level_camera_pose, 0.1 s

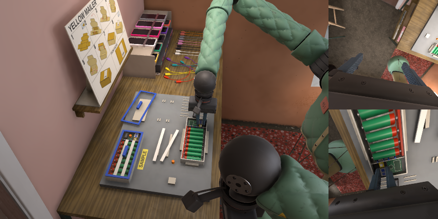R 144 821 836, 0 100 0, -99 0 17, 15. L 120 540 246, 0 100 0, 4 0 100, 110. Camera 865, -1 67 74, 100 2 0
R536705459500600500401500517015 L530635311500600500504500600110

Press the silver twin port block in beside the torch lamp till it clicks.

R536705459500600500401500517030
